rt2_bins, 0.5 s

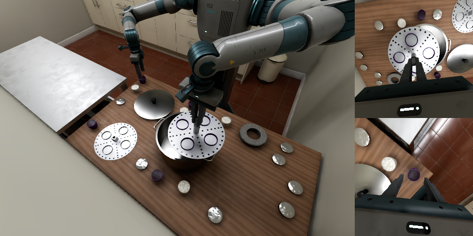R 400 -400 880, 0 0 -100, -87 -49 0, 72. L 688 199 1092, 0 0 -100, -1 -100 0, 12. Base. Camera 1018 352 1586, -48 -36 -80, -56 83 -4

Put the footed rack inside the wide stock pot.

0 130 125 103 127 128 128 112 129 92 117 128 128 126 255 128 128 128
